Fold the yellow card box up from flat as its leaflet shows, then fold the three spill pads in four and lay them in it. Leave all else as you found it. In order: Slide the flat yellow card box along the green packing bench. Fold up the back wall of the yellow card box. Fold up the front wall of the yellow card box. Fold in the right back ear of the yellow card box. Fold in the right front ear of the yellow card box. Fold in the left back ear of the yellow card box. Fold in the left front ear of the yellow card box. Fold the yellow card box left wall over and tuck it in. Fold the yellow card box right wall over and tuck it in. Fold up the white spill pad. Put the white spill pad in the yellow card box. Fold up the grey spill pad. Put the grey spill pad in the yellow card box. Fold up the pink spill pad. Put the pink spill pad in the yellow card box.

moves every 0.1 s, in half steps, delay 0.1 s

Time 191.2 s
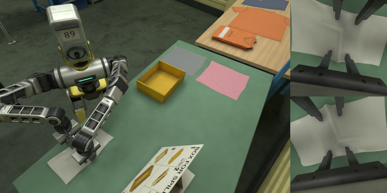C550 R416700340513599490436501423042e337636346 L436700323487599511564500577042e469641384

L499510502
hold
hold
R500504500 L500508500
hold
R500506500
L499510502
hold
hold
hold
hold
hold
hold
hold
R500504500
hold
R500506500
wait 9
R500504500500500500492 L500510500502500501493
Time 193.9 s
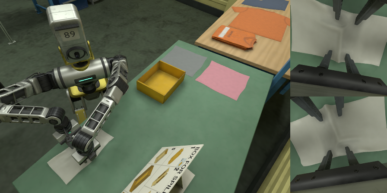C550 R416700340513599489436500423042e337636346 L436700323487599510564500577042e469641384

R500506500
hold
L497510501500502500497
hold
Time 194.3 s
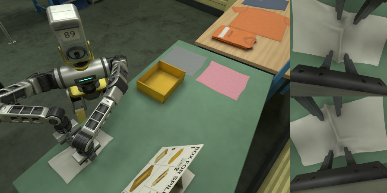C550 R416700340514598489436501423034e337636346 L436700323487599511564500577032e469642384

hold
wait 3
L498510499502500501503
hold
hold
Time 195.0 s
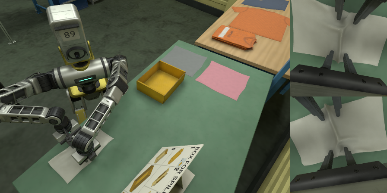C550 R416700340514598489436501423034e337636346 L436700323487599511564500577032e469642384

hold
hold
hold
L499510502500500500497
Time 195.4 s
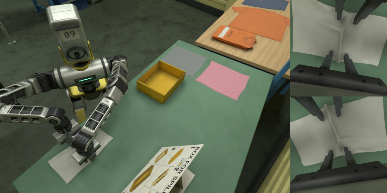C550 R416700340514598489436501423034e337636346 L436700323487599511564500577035e468642384

hold
hold
L498508499
hold
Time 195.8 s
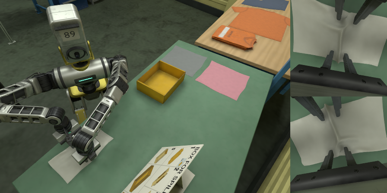C550 R416700340514598489436501423034e337636346 L436700323487599510564500577032e469641384

L498510499
hold
L498510499502500501503
hold
hold
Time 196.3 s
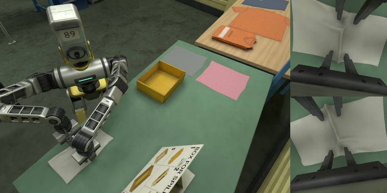C550 R416700340514598489436501423034e337636346 L436700323487599511564500577035e468642384

L499510502500502500497
hold
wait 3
L498508499
L498508499502500501503
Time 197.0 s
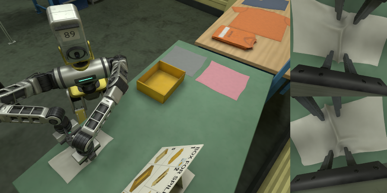C550 R416700340514598489436501423034e337636346 L436700323487599510564500577032e469641384

L500510500
L500510500500500500497
hold
hold
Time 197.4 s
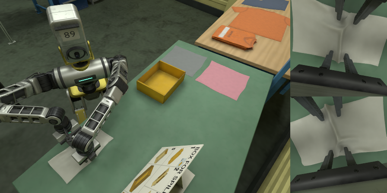C550 R416700340514598489436501423034e337636346 L436700323487599511564500577032e469642384

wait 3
L500510500502500501503
hold
hold
L498510499500500500497
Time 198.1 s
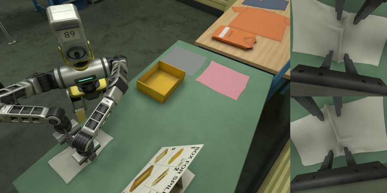C550 R416700340514598489436501423034e337636346 L436700323487599511564500577035e468642384

hold
hold
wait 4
L500510500500502500503
R501508498499500502492 L500508500500502500494
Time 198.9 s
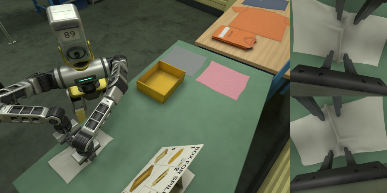C550 R416700340514598489436501423034e337636346 L436700323487599511564500577032e469642384

R501506498 L499510502
hold
R498506499500500500497
hold
